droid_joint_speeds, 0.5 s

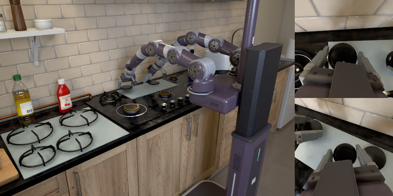R joints -13 67 -1 66 47 16 -62, 699 1 985, 52 33 -78, 53 -85 0, 75. L joints 1 73 -2 56 29 21 -42, 740 165 968, 56 -16 -81, -28 -96 0, 93. Torso joints 800. Base. Camera -582 1111 1523, 70 -61 -38, -66 -75 -2

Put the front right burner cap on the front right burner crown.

[-0.04, -0.83, 0.66, 0.71, 1.73, 0.07, -2.06, 0.31, 0.25, -0.88, 0.56, 0.87, 1.56, -0.23, -1.79, 0.43, -0.010, 0.000, 0.000, 0.000]
